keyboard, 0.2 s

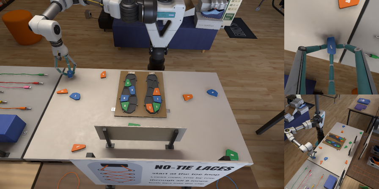R -444 709 748, 0 100 0, -97 0 24, 34, tips 0 -24 199, 20 12 199, -20 11 200. Base. Camera 733, 2 78 63, 100 -3 0

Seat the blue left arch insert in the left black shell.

> d13 r18 s3 e1 x15
